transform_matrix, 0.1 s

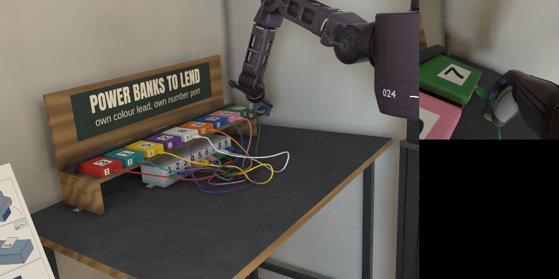R 40 -645 923, 7 -34 -94, -97 -24 2, 0, tips 14 30 90, 16 44 92, 6 37 57, -8 34 51, -18 33 46. Base. Camera 960 604 1322, -48 -83 -29, -85 52 -9
matrix: 0.235 -0.970 0.069 0.040 -0.908 -0.244 -0.340 -0.645 0.347 0.017 -0.938 0.923; gripper: 0.000; thumb: 0.014 0.030 0.090; index: 0.016 0.044 0.092; middle: 0.006 0.037 0.057; ring: -0.008 0.034 0.051; little: -0.018 0.033 0.046
base: 0.000 0.000 0.000

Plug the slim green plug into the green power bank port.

matrix: 0.257 -0.964 0.070 0.039 -0.911 -0.265 -0.315 -0.646 0.322 0.017 -0.947 0.927; thumb: 0.015 0.035 0.088; index: 0.017 0.037 0.088; middle: 0.006 0.037 0.054; ring: -0.009 0.034 0.050; little: -0.018 0.033 0.045
